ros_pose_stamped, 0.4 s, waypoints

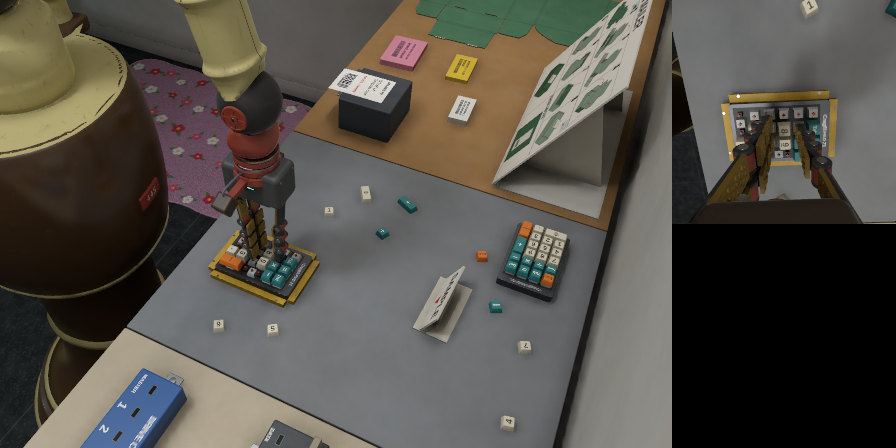R 437 -56 48, 0 0 -100, 98 -18 0, 27. Base. Camera 708 -622 779, -18 65 -74, 96 27 0
pose: {position: {x: 0.4375, y: -0.0556, z: 0.0482}, orientation: {x: 0.767, y: 0.641, z: -0.001, w: 0.001}}
gripper: {position: 0.0275}
base: {forward: 0.0000, left: 0.0000, turn_left: 0.000}

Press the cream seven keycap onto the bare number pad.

pose: {position: {x: 0.4965, y: -0.0611, z: 0.0830}, orientation: {x: 0.815, y: 0.579, z: 0.000, w: 0.000}}
base: {forward: -0.0001, left: -0.0002, turn_left: 0.000}
